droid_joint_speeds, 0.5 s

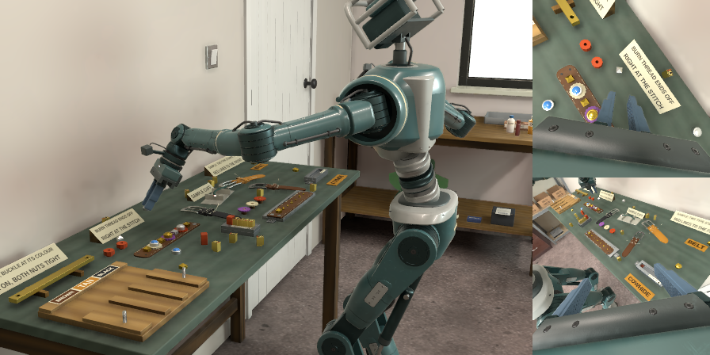R joints -48 47 79 129 -57 91 -45, 246 -369 258, 44 65 -62, 83 -56 -1, 110. L joints 75 49 -82 77 -130 76 78, 612 405 92, 37 37 -85, 71 -71 0, 23. Torso joints 403. Base. Camera -356 1813 632, 39 -88 -27, -92 -40 0

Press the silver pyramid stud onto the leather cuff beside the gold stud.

[0.00, 0.00, 0.00, 0.00, 0.00, 0.00, 0.00, 0.00, -0.08, -0.26, 0.00, -0.66, -0.04, -0.22, -0.05, 0.80, 0.000, 0.000, 0.000, 0.000]
